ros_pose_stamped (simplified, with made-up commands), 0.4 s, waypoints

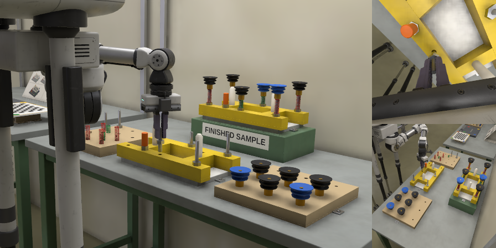R 543 20 85, 0 0 -100, 92 -40 -1, 9. Base. Camera -397 -976 407, 71 67 -21, 69 -72 2
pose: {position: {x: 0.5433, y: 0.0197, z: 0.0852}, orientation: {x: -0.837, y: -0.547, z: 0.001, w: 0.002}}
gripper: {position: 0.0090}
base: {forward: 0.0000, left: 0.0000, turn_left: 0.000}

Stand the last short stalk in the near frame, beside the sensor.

pose: {position: {x: 0.5429, y: 0.0195, z: 0.0833}, orientation: {x: -0.838, y: -0.546, z: -0.002, w: 0.000}}
gripper: {position: 0.0000}
base: {forward: 0.0001, left: -0.0001, turn_left: 0.000}
